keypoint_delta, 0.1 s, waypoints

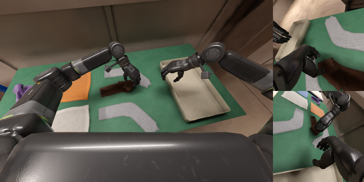R 194 434 317, -1 100 0, -96 -1 27, 46, tips 15 16 124, 21 77 125, 4 77 125, -13 78 122, -28 80 109. L -42 501 342, -13 99 8, -86 -16 48, 46, tips 15 -16 124, 21 -77 125, 4 -78 126, -13 -78 122, -28 -80 109. Base. Head 0 60. Camera 1407, 0 88 48, 100 0 0

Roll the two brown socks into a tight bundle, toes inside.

R501499498497501503506501501t500500500i500500500r500500500l500500500 L509544498500498508495501500t501500500i500500500m500499499r500500500l500501500 B500501500 E501499
